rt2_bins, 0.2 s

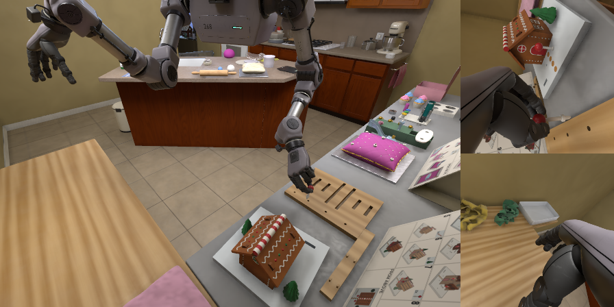R 550 -274 458, 9 2 -100, 23 -97 0, 96, tips 15 -12 123, 26 105 124, 5 106 125, -16 106 122, -40 102 103. L 246 420 99, 3 68 -73, -100 2 -3, 13, tips 15 -30 124, 21 -56 125, 5 -59 125, -12 -41 57, -27 -38 52. Base. Camera 855 456 630, -71 -40 -57, -48 88 -1

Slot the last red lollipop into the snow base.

0 128 128 128 128 128 128 0 128 128 128 128 128 128 128 128 128 128 128 128 128 128 128 142 125 129 128 132 99 255 128 125 127 128 130 127 128 130 127 128 127 127 128 128 127 128 128 128
